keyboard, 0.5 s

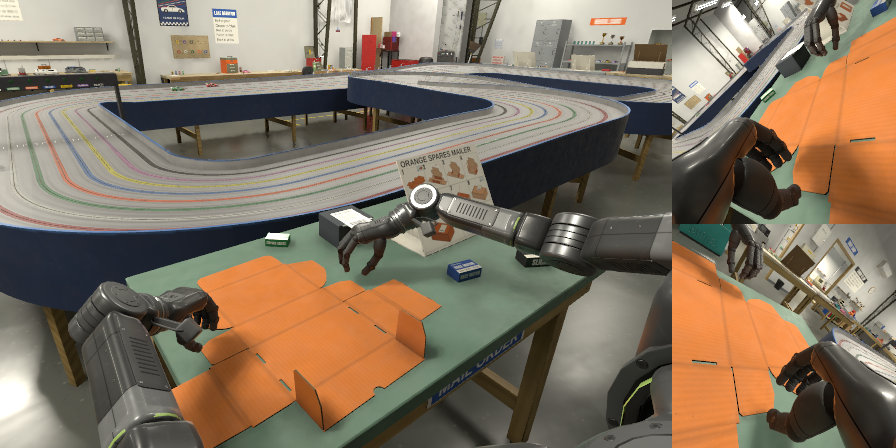R 53 487 819, -30 95 -4, -95 -31 -9, 30, tips 15 24 125, 21 69 125, 4 69 126, -12 70 122, -28 72 109. L -234 487 579, 9 95 29, -26 31 -91, 30, tips 15 -24 124, 21 -69 126, 4 -69 125, -12 -70 122, -28 -72 109. Base. Camera 534, 0 42 91, 100 -1 0

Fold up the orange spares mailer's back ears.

R> a1 f3 w1 L> a1 f3
